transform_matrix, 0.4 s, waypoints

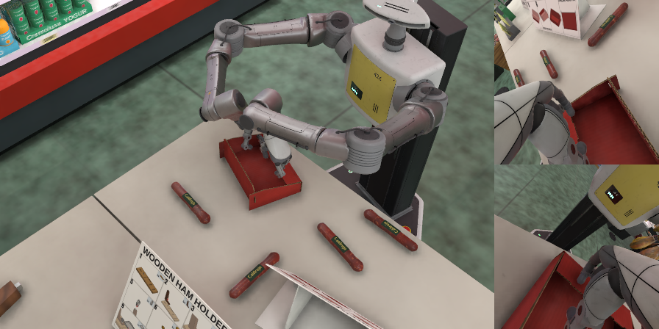R 529 -54 63, 12 16 -98, -99 13 -10, 26, tips 15 20 122, 17 78 123, 7 47 80, -11 43 71. L 557 63 105, -3 -31 -95, 5 -95 31, 30, tips 15 -21 123, 16 -87 125, 7 -47 80, -11 -44 72. Base. Camera 1235 1050 1512, -33 -55 -76, -86 51 0
right matrix: -0.116 -0.986 0.121 0.529 -0.979 0.135 0.156 -0.054 -0.170 -0.101 -0.980 0.063; gripper: 0.026; thumb: 0.015 0.020 0.122; index: 0.017 0.078 0.123; middle: 0.007 0.047 0.080; ring: -0.011 0.043 0.071
left matrix: 0.998 0.055 -0.028 0.557 0.044 -0.950 -0.310 0.063 -0.043 0.309 -0.950 0.105; gripper: 0.030; thumb: 0.015 -0.021 0.123; index: 0.016 -0.087 0.125; middle: 0.007 -0.047 0.080; ring: -0.011 -0.044 0.072
base: 0.000 0.000 0.000

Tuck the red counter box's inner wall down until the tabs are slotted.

right matrix: -0.116 -0.985 0.125 0.528 -0.979 0.135 0.154 -0.053 -0.168 -0.104 -0.980 0.060; gripper: 0.029; thumb: 0.015 0.021 0.122; index: 0.016 0.085 0.125; ring: -0.011 0.044 0.070
left matrix: 0.979 -0.197 -0.044 0.528 -0.202 -0.957 -0.206 0.083 -0.002 0.211 -0.978 0.137; gripper: 0.028; thumb: 0.014 -0.021 0.123; index: 0.017 -0.082 0.124; ring: -0.011 -0.044 0.071
